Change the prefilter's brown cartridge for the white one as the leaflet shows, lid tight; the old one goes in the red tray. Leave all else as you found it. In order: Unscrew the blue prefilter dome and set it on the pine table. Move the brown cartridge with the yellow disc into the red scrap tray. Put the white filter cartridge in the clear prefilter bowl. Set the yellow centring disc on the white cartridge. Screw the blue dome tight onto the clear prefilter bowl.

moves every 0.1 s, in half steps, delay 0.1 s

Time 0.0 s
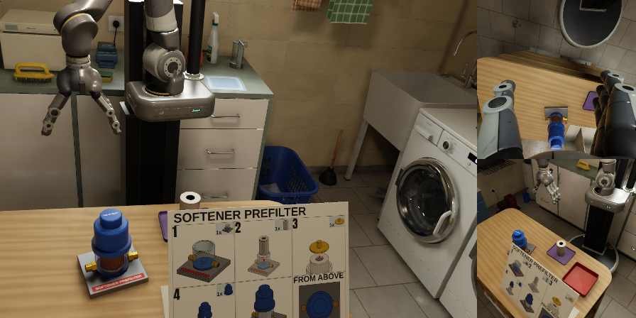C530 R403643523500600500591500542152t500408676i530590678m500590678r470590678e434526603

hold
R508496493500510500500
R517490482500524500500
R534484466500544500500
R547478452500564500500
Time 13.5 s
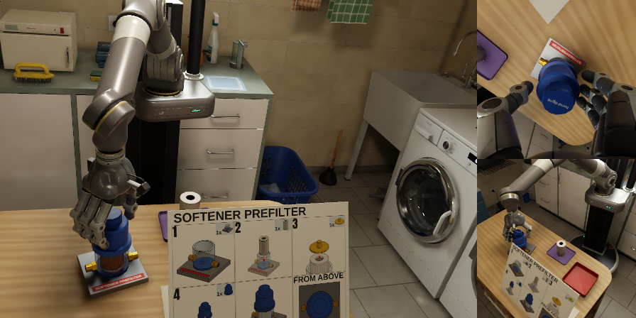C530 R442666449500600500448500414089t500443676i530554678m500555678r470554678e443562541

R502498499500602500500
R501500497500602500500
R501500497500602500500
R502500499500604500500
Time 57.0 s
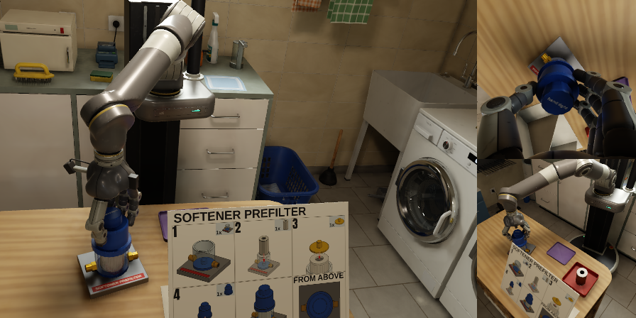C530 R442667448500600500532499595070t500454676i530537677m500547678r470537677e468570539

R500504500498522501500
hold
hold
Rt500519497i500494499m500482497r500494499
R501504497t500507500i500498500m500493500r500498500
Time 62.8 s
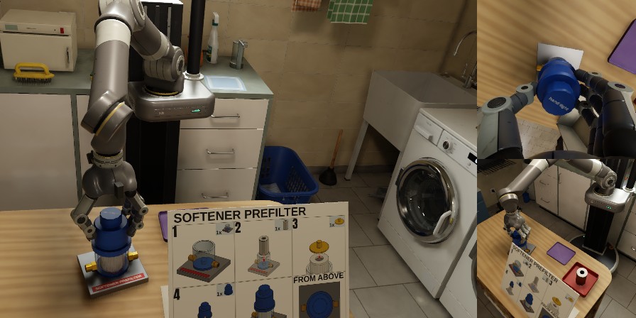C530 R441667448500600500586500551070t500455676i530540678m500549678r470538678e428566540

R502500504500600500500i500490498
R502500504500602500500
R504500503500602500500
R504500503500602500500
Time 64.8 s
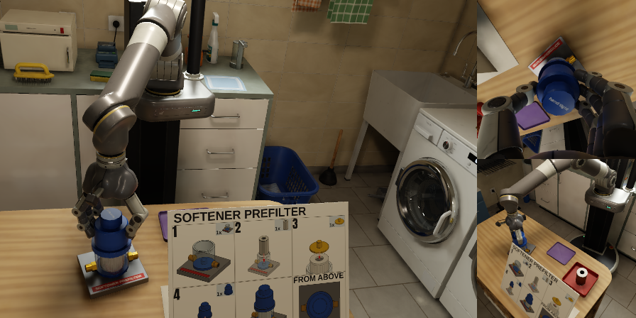C530 R443668448500600500406500533070t500455676i530540678m500549678r470538678e456565540

R498500496498608501500
R496500497500608500500
R497500499500604500500e523512497
R497500499500588500500
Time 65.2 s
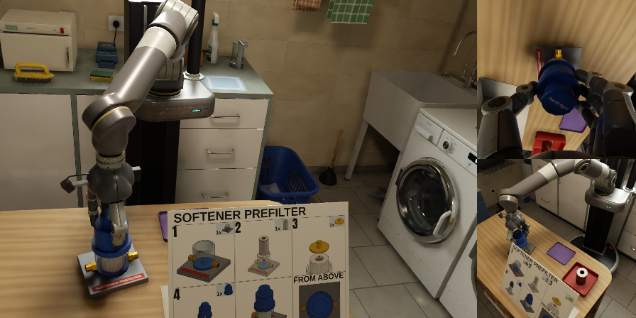C530 R442668448500600500463500593070t500456676i530540678m500549678r470538678e463568539

R498500501500568500500
R498500501500550500500
R498500501500538500500
R500498500500532500500
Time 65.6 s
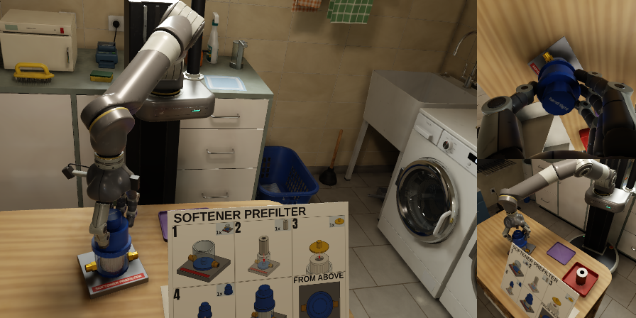C530 R442668448500600500517500598070t500455676i530540678m500549678r470538678e467570539

R500498500501528502500
R501498502500524500500
R501500502498524501500
R499500503500526500500
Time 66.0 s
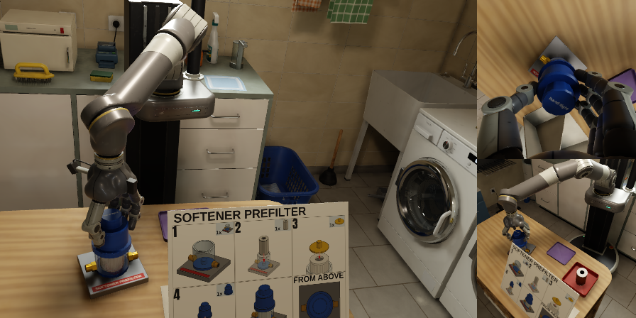C530 R442668448500600500538500593070t500455676i530540678m500549678r470538678e469571538

R501500502500526500500
R503500501500518500500
R500500500500496500500
hold
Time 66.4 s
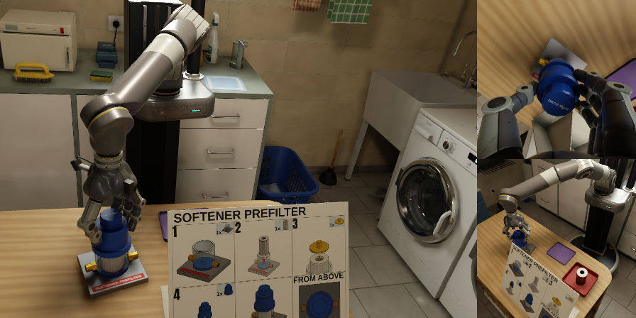C530 R441668448500600500549500587071t500455676i530538677m500549678r470539678e470572539

hold
hold
hold
Rt500517497i500495500m500486499r500493499
Rt500505500i500498500m500496500r500498500
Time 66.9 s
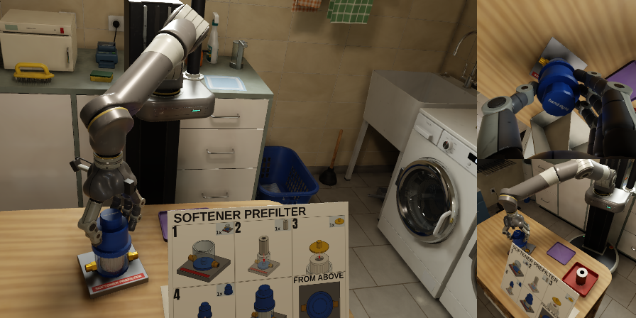C530 R441668448500600500547500588071t500455676i530538678m500550678r470539678e470572539

R500500500500502500500t500499500i500501500m500501500r500501500
R500498500t500498500i500502500m500502500r500502500
R500496500t500497500i500504500m500503500r500503500
R500492500t500496500i500505500m500504500r500505500
R500484500t500486500i500518500m500512500r500518500
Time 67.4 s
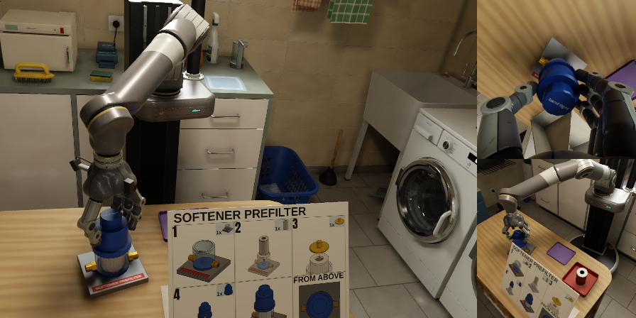C530 R441667448500600500547500588077t500452676i530541678m500552678r470542678e470571539

R500474500500496500500t500480500i500525500m500519500r500524500
R500452500500484500500i500520500m500514500
R498430501500474500500m500506500r500510500
R488418511500472500500i500503500m500498500
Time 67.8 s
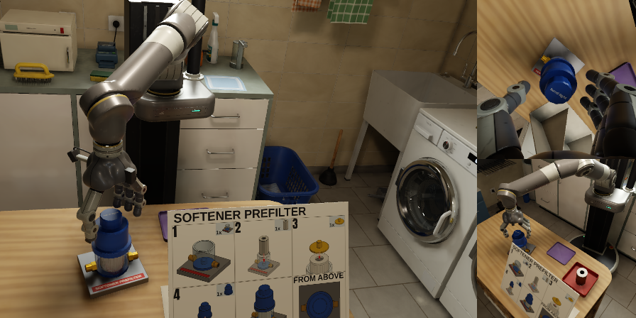C530 R441659448500600500540500592111t500435676i530564678m500569679r470564678e469569540

R474418523500476500500
R451424540502480499500
R435436551503482501500
R433454552502484499500
